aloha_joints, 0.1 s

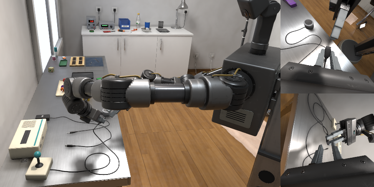R joints 53 -17 -36 54 -54 -21 118, 586 271 108, 15 89 -42, 8 42 91, 28. L joints 92 45 -109 63 -58 51 -154, 598 331 90, -5 -70 -71, -100 5 3, 19. Torso joints 701. Camera -88 1066 708, 49 -76 -43, -83 -56 5
[1.609, 0.788, -1.900, 1.106, -1.019, 0.894, -2.685, 0.17, 0.930, -0.291, -0.635, 0.938, -0.934, -0.358, 2.056, 0.25, 0.701]

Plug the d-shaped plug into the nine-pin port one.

[1.539, 0.891, -1.746, 1.197, -0.986, 0.714, -2.432, 0.00, 0.894, -0.214, -0.584, 1.127, -1.050, -0.416, 2.165, 0.25, 0.701]
